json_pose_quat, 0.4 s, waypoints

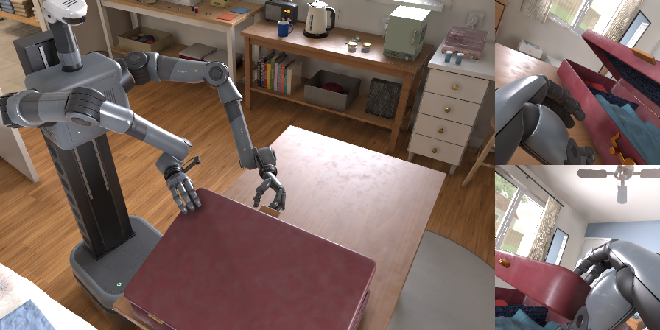R 623 7 194, 83 -17 -53, 41 -46 79, 67, tips 17 5 123, 27 88 125, 6 88 124, -16 89 121. L 698 230 83, 18 -92 -35, -98 -16 -9, 36, tips 17 -21 123, 26 -73 124, 6 -73 124, -15 -73 121. Base. Camera 1357 -538 1054, -54 57 -62, 73 68 -2
{"right": {"position": [0.623, 0.007, 0.194], "rotation": [0.310, 0.770, 0.415, 0.372], "gripper": 0.067, "thumb": [0.017, 0.005, 0.123], "index": [0.027, 0.088, 0.125], "middle": [0.006, 0.088, 0.124], "ring": [-0.016, 0.089, 0.121]}, "left": {"position": [0.698, 0.230, 0.083], "rotation": [0.343, 0.608, -0.551, 0.458], "gripper": 0.036, "thumb": [0.017, -0.021, 0.123], "index": [0.026, -0.073, 0.124], "middle": [0.006, -0.073, 0.124], "ring": [-0.015, -0.073, 0.121]}, "base": [0.000, 0.000, 0.000]}

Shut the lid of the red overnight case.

{"right": {"position": [0.621, 0.016, 0.162], "rotation": [0.345, 0.753, 0.429, 0.361], "gripper": 0.065, "thumb": [0.017, 0.006, 0.124], "ring": [-0.017, 0.088, 0.121]}, "left": {"position": [0.698, 0.229, 0.083], "gripper": 0.035, "thumb": [0.017, -0.021, 0.124]}}
